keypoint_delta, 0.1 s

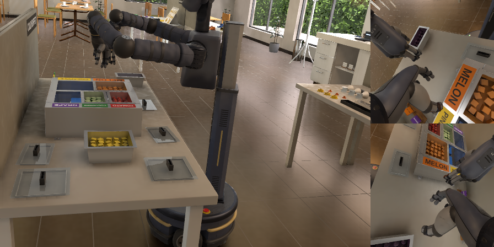R -343 402 2042, 9 94 33, -21 34 -92, 68, tips 15 5 124, 24 88 126, 6 88 126, -10 40 66, -21 39 60. L -387 401 1862, -7 94 -34, -22 -34 -91, 68, tips 15 -5 124, 23 -88 125, 6 -89 125, -10 -40 67, -21 -39 59. Base. Camera 576, 3 34 94, 100 -9 0

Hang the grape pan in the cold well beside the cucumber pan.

R501500500500498503498501495t500500500i500500500m500500500r500500500l501500500 L501500500501501503498498495t500500500i500500500m500500500r500500500l500500500 B500500429
